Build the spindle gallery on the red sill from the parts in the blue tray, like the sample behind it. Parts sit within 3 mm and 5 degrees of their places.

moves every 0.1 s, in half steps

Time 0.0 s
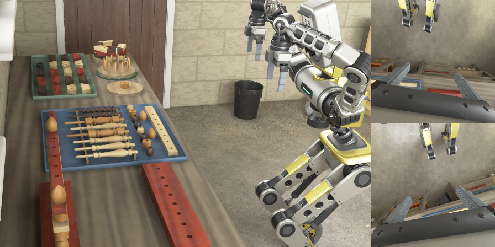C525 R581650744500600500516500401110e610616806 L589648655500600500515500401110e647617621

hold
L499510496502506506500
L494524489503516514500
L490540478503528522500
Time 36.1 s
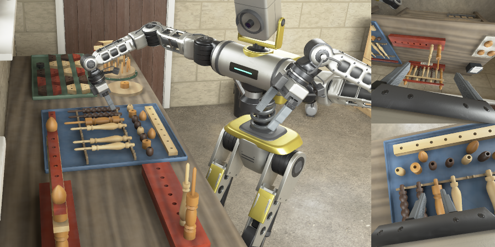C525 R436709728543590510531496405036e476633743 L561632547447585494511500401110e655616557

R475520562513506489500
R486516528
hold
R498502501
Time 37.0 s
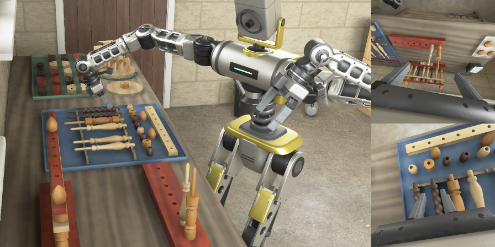C525 R433713736548587514528500404036e471634737 L561632547447585494511500401110e655616557

R501554497
R499552498
R500538500
R500522500
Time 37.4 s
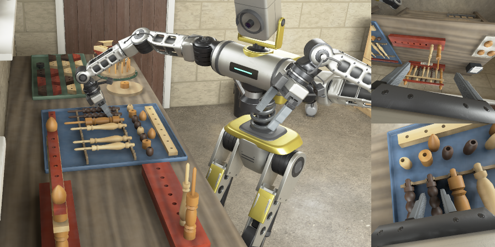C525 R433723735548587514529500404036e467637732 L561632547447585494511500401110e655616557

hold
R500502500
hold
hold
R500500500500500500464
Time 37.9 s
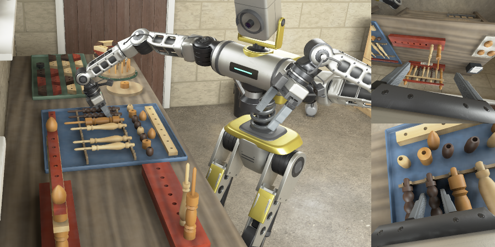C525 R433725735548587514529500404036e467638732 L561632547447585494511500401110e655616557

hold
hold
hold
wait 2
R500480500
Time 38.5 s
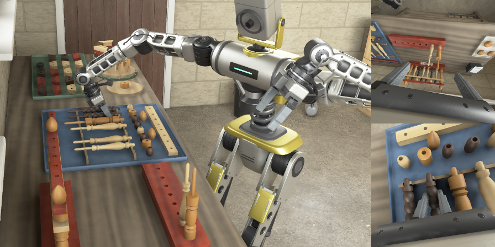C525 R433724735548587514529500404024e467638732 L561632547447585494511500401110e655616557

R501460496
R509448476498498505500
R517448452493494509500
R525458426488492515500
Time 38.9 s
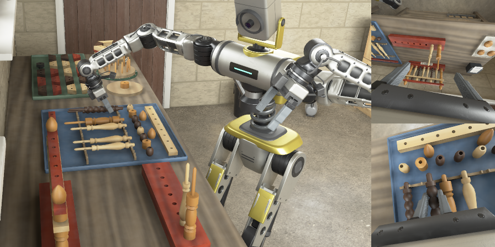C525 R435714728543589513531498405024e472634739 L561632547447585494511500401110e655616557

R534472402485492518500e539494539
R541482384481490519500e534500531
R544484377478488522500e524502521
R545484372478486522500e517500513
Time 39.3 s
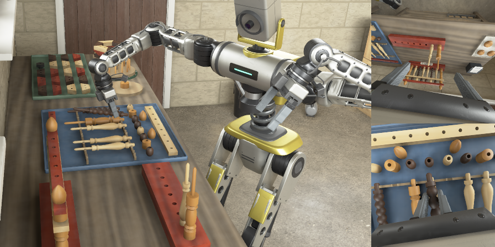C525 R443710704527596503540492409024e479633746 L561632547447585494511500401110e655616557

R547486372478486522500e508500504
R549488371478488522500e496502495
R551488370478488522500
R551488370479486524500
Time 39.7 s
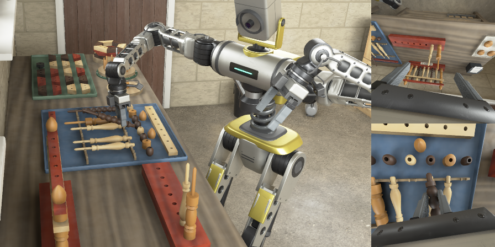C525 R454707677511599490550486414024e478633746 L561632547447585494511500401110e655616557

R551488372479486524500
R552488374478488522500
R552488374478488522500
R554490374479486524500
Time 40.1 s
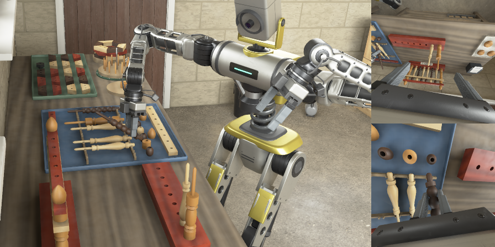C525 R464704650495597476561484422024e469633735 L561632547447585494511500401110e655616557

R554490374479486524500e437498403
R554490374479486524500e442500387
R554490375479486524500
R557492377478488522500
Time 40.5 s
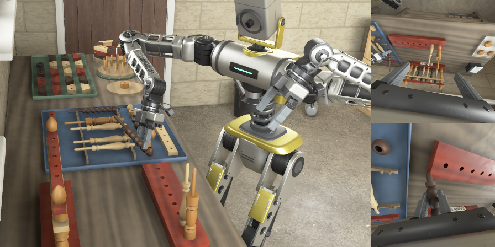C525 R476702623481590460571485432024e457634711 L561632547447585494511500401110e655616557

R556490375476488523500
R556492375477486525500e492524355
R556494375478486527500
R556492375479488526500
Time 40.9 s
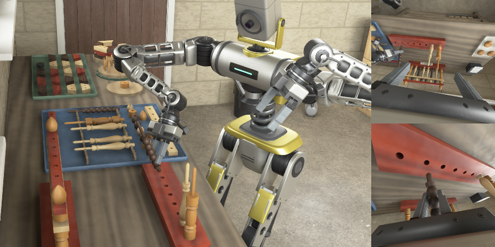C525 R488701596470577444580488441024e455640681 L561632547447585494511500401110e655616557

R557492377479488524500e536530371
R557496377477486525500e547526380
R557498377477486525500e557526389
R558500379479486526500e563526400
